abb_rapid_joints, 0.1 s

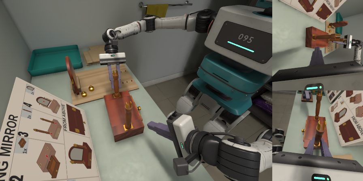R joints 65 59 -66 76 -63 67 114, 568 -275 927, 23 66 -72, 95 -32 1, 24. L joints 47 10 -19 77 -110 92 36, 565 12 958, 7 -78 -62, 5 -61 79, 0. Torso joints 363. Base. Camera 762 167 1367, -42 -58 -70, -84 55 6
T_ROB_R: MoveAbsJ [65.4,59.3,-66.4,75.7,-62.9,66.6,113.8], vmax, fine, tool0;
T_ROB_R: g_MoveTo 24.1;
T_ROB_L: MoveAbsJ [46.7,10.2,-18.7,76.8,-109.9,91.8,35.8], vmax, fine, tool0;
T_ROB_L: g_MoveTo 0.0;
Set_torso [362.5];
Set_base [0.0,0.0,0.0];

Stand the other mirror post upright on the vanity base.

T_ROB_R: MoveAbsJ [65.9,59.2,-66.7,75.7,-63.4,67.2,114.7], vmax, fine, tool0;
T_ROB_R: g_MoveTo 42.1;
T_ROB_L: MoveAbsJ [46.6,10.2,-18.7,76.9,-109.9,91.7,35.8], vmax, fine, tool0;
